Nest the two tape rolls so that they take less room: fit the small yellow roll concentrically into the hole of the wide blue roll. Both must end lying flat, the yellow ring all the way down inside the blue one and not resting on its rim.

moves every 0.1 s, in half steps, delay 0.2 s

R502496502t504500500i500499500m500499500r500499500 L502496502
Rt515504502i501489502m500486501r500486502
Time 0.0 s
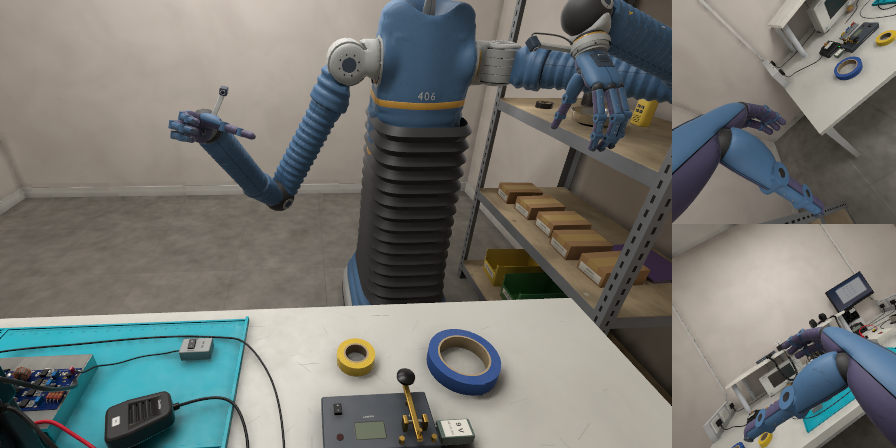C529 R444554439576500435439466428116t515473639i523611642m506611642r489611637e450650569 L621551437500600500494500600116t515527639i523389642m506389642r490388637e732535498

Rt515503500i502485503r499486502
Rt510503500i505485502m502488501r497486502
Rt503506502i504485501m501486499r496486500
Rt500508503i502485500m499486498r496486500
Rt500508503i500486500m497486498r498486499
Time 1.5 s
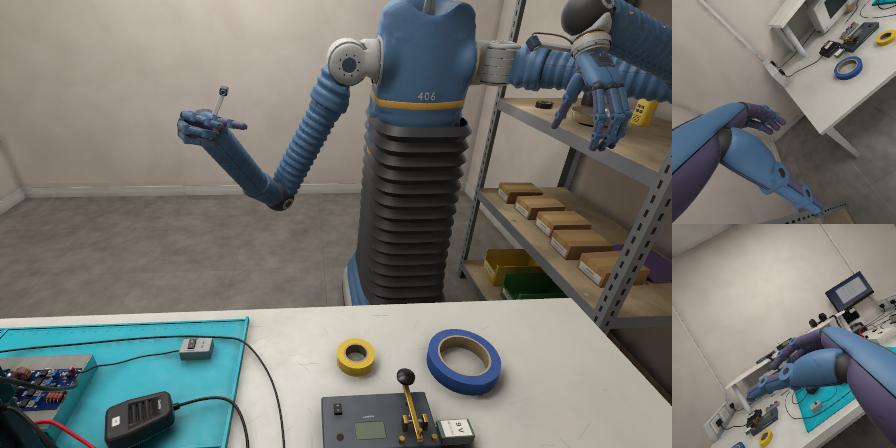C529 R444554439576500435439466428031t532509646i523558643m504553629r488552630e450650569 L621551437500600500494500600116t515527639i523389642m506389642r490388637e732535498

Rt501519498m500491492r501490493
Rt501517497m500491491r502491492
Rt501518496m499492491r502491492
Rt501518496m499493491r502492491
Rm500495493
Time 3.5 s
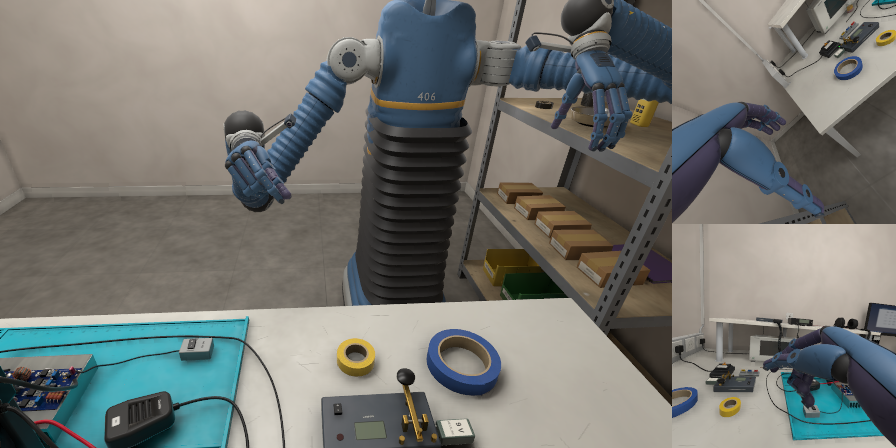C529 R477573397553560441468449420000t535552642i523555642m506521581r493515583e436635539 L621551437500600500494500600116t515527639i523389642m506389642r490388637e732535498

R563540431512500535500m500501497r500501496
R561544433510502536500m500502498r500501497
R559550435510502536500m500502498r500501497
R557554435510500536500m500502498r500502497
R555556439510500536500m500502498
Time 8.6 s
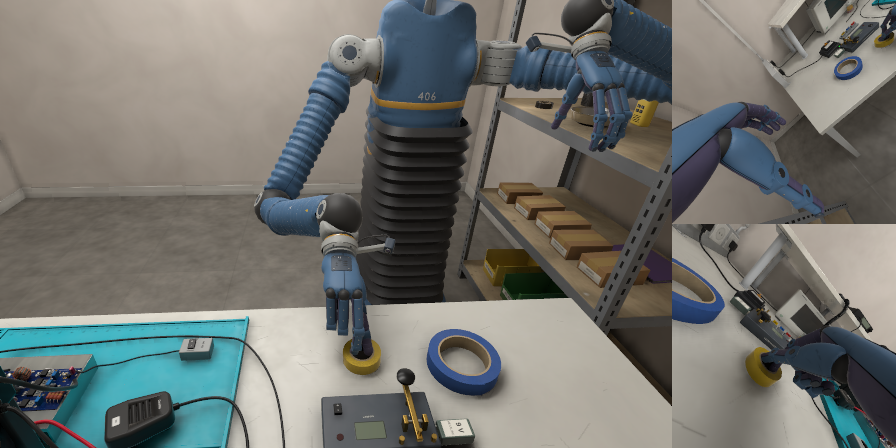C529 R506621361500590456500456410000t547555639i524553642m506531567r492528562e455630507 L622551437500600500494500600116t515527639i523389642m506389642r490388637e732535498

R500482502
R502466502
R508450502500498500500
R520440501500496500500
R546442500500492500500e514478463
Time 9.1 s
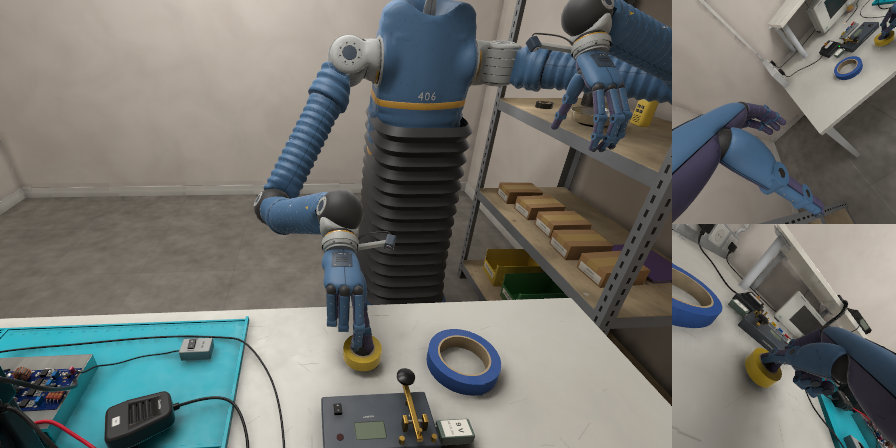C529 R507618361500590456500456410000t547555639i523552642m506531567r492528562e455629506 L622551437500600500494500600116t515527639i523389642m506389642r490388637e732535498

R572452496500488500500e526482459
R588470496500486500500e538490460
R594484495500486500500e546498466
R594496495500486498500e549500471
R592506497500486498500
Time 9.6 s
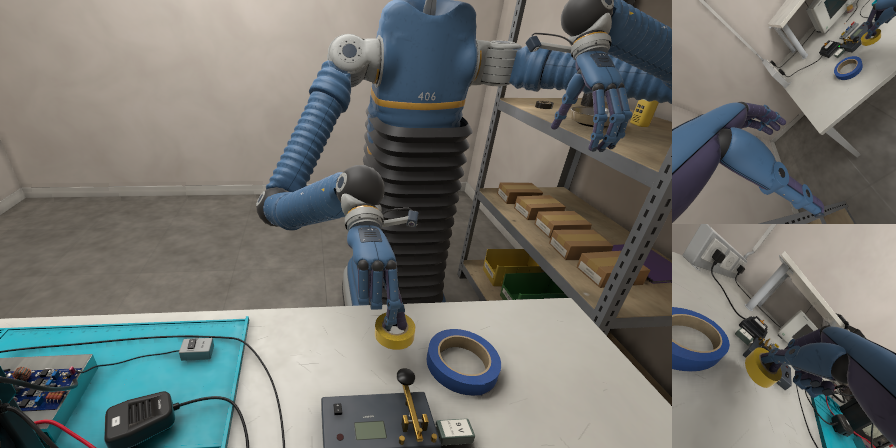C529 R521606360503590456507456410000t547555639i523552642m506531567r492528562e460625497 L622551437500600500494500600116t515527639i523389642m506389642r490388637e732535498

R580514498500488500500
R566516499500492500500
R546518498
R530518500
R514510501
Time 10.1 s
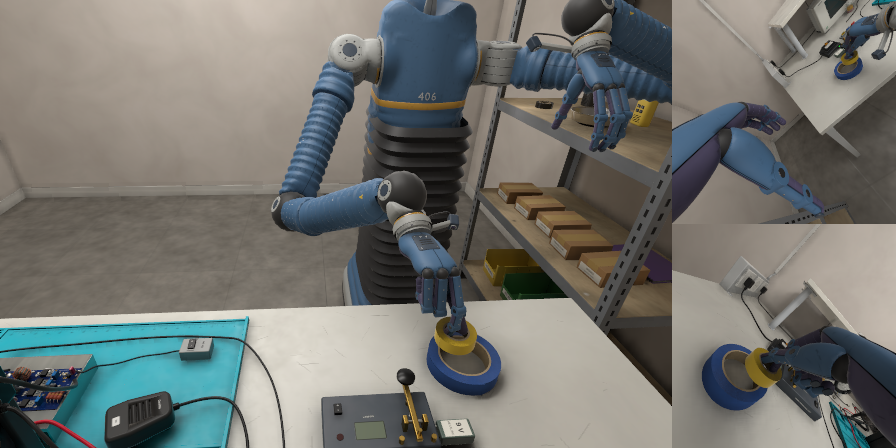C529 R544608358508590457517456412000t547555639i523552642m506531567r492528562e471626492 L622551437500600500494500600116t515527639i523389642m506389642r490388637e732535498

hold
hold
R498496502
R498498502
R496506498
R492514496
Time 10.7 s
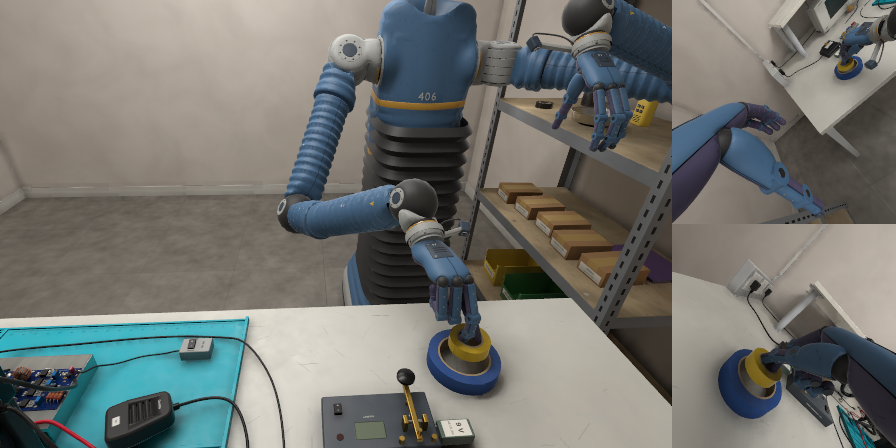C529 R548611358508590457517456412000t547555639i523552642m506531567r492528562e474627492 L622551437500600500494500600116t515527639i523389642m506389642r490388637e732535498

R494520496
R496522498
R498520502
R498518502
R500514502
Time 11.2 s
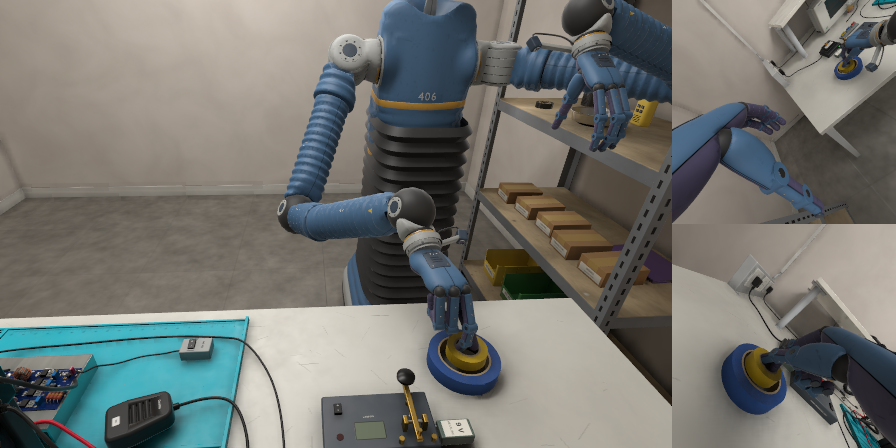C529 R547616357508590457517456412000t547555639i523552642m506531567r492528562e474628493 L622551437500600500494500600116t515527639i523389642m506389642r490388637e732535498

R498512502
R498506502
R498502502
hold
hold
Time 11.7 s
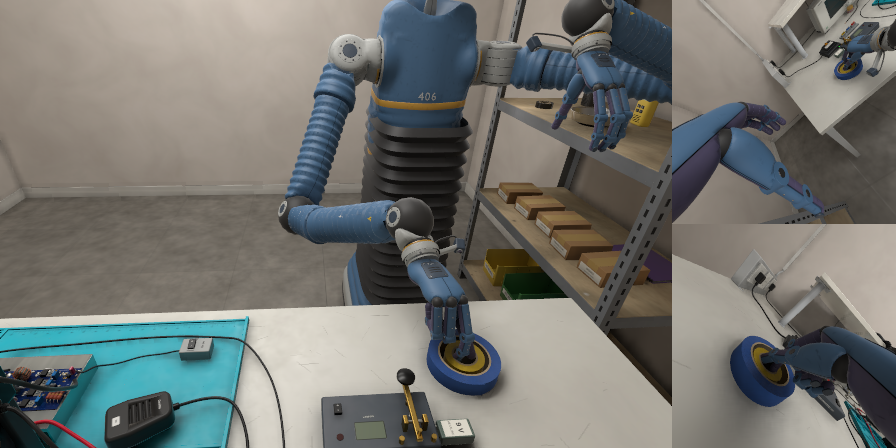C529 R547620357508590457517456412000t547555639i523552642m506531567r492528562e474630495 L622551437500600500494500600116t515527639i523389642m506389642r490388637e732535498

Rt493498502
Rt493497502i498501499
R498498500t494497502
hold
R498496502t499501500i501500500
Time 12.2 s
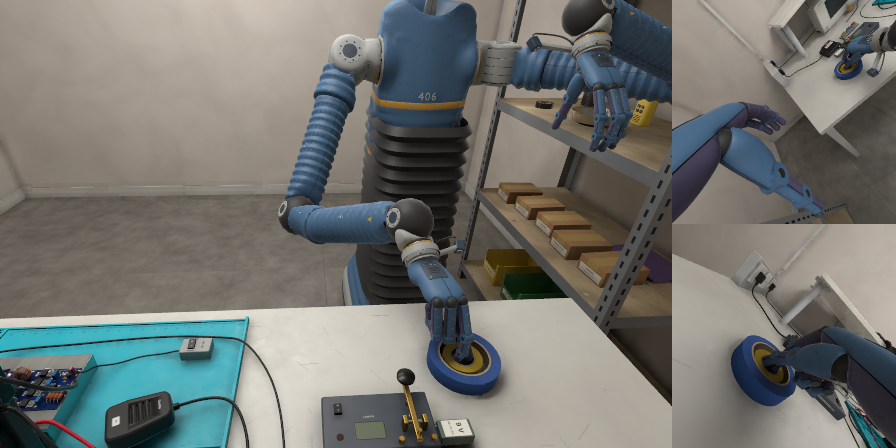C529 R547621357508590457517456412000t542553641i522554642m506531567r492528562e474630495 L622551437500600500494500600116t515527639i523389642m506389642r490388637e732535498

hold
hold
Rt500501500
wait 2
R500490502
R500484502
R500474502
R500468502
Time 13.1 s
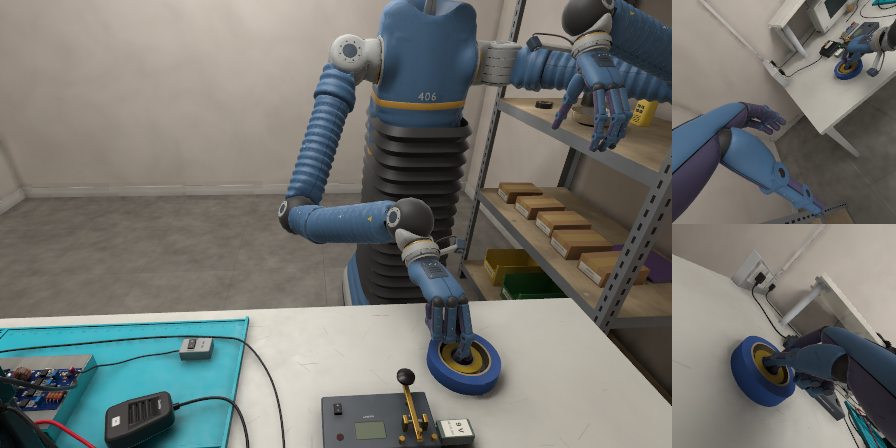C529 R547620357508590457517456412000t540554641i523554642m506531567r492528562e475630495 L622551437500600500494500600116t515527639i523389642m506389642r490388637e732535498

R500460502
R498458502
R498462502e495484484
R498470502
R498482502
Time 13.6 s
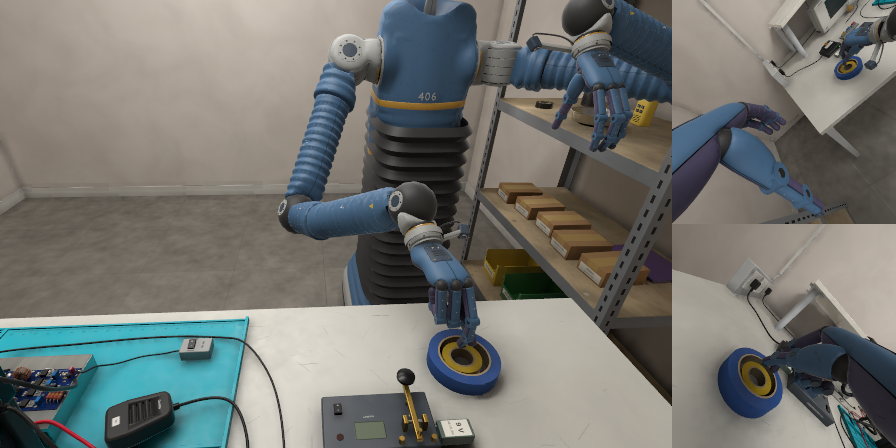C529 R547611357508590457517456412000t540554641i523554642m506531567r492528562e475628492 L622551437500600500494500600116t515527639i523389642m506389642r490388637e732535498

hold
hold
hold
R498474504t478473504i500502501m499497541r499497540
R497450510t478469504i500505501m500528575r498529575
R493428524t482471502i500508500m501536566r498538568
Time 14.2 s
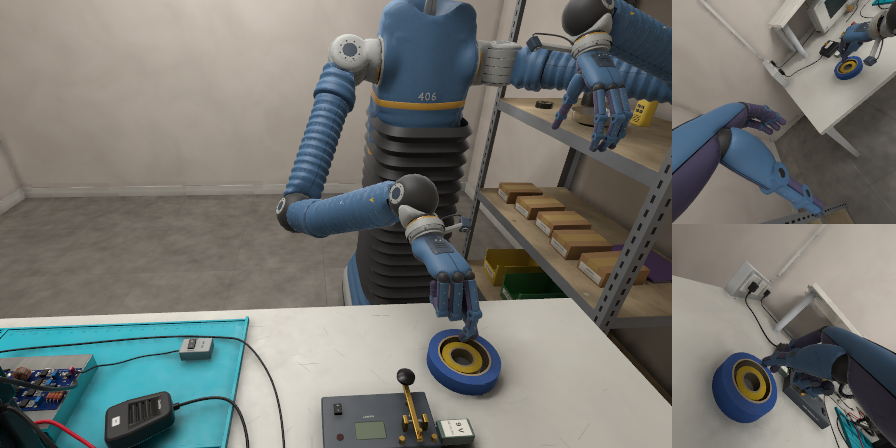C529 R548609357508590457517456412000t540554641i523554642m506531567r492528562e474626490 L622551437500600500494500600116t515527639i523389642m506389642r490388637e732535498

R490422543t491483500i500510500m501538532r499539533
R487424567t495488499i500511500m501518505
R484432581t497489499i500511500m500513501r500513501
R482444583t499489499i500511500m500512501r500513501
R482458577t500488499i500511500m500512500r500514501
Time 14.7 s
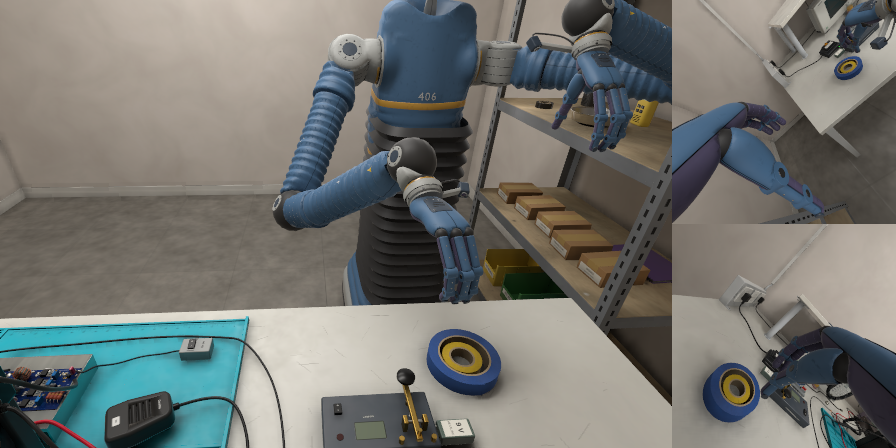C529 R546592366508590457517456412033t516517645i523566642m506565642r490563637e471623488 L622551437500600500494500600116t515527639i523389642m506389642r490388637e732535498

R487472561t500488498i500511500m500511500r500513500e475500513
R490482543t500489498i500511500m500511500r500512500
R495490522t500489498i500511500m500511500r500512500
R499496510t500489500i500511500m500511500r500511500
Rt500489500i500511500m500511500r500511500
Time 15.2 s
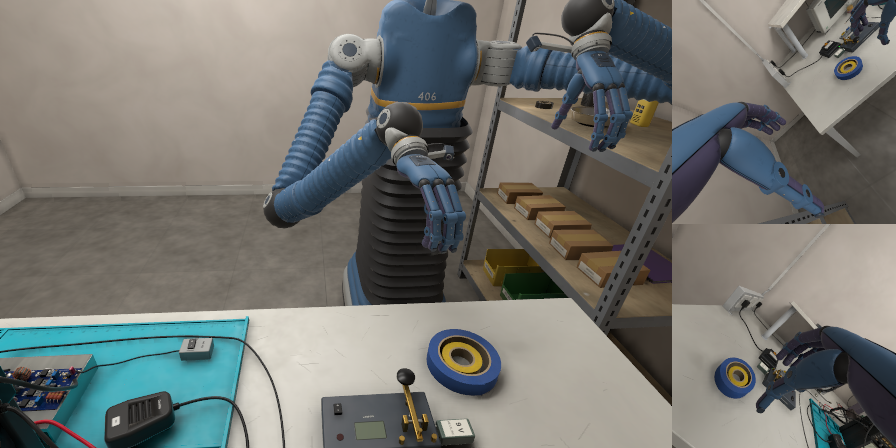C529 R542583383508590457517456412068t515500643i523583642m506584642r490584637e464623492 L622551437500600500494500600116t515527639i523389642m506389642r490388637e732535498

Rt500489500i500511500m500511500r500511500
Rt500487498i500510500m500510500r500511500
Rt500488497i500510500m500510500r500511500
Rt500490497i500510500m500510500r500510500
hold
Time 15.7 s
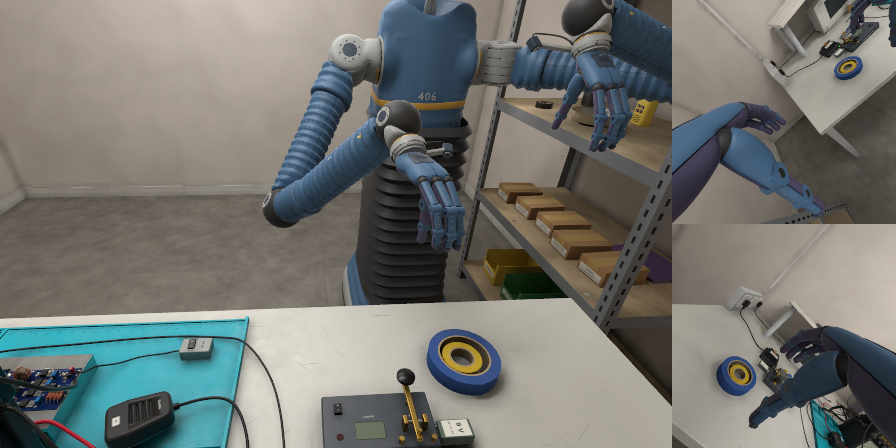C529 R542583384508590457517456412103t515483642i523601643m506601642r490602638e464623493 L622551437500600500494500600116t515527639i523389642m506389642r490388637e732535498

hold
hold
hold
hold
hold
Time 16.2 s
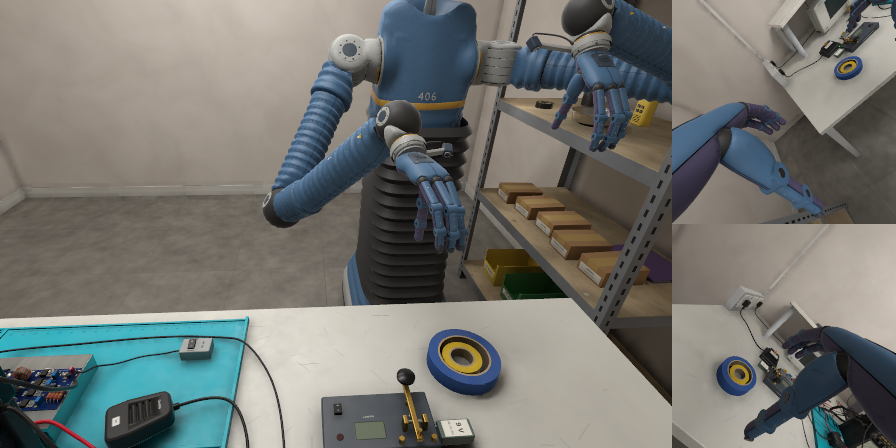C529 R542583384508590457517456412116t515474639i523611643m506611642r490612638e464623493 L622551437500600500494500600116t515527639i523389642m506389642r490388637e732535498

hold
hold
hold
hold
hold
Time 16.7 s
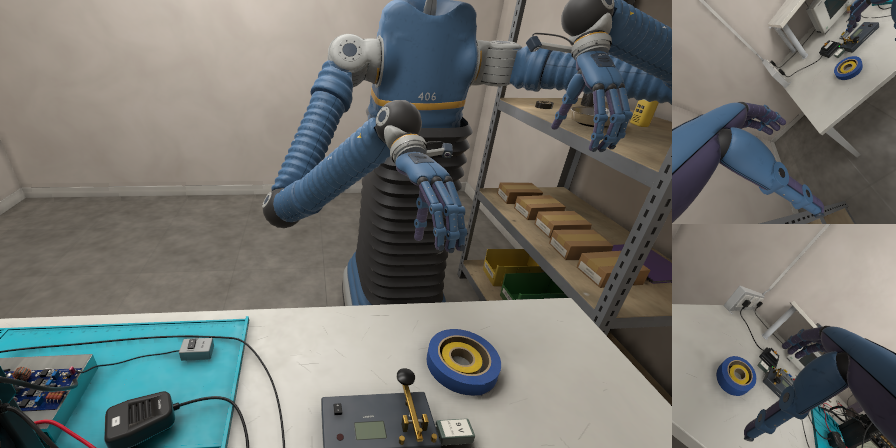C529 R542583384508590457517456412116t515474639i523611643m506611642r490612638e464623493 L622551437500600500494500600116t515527639i523389642m506389642r490388637e732535498

done
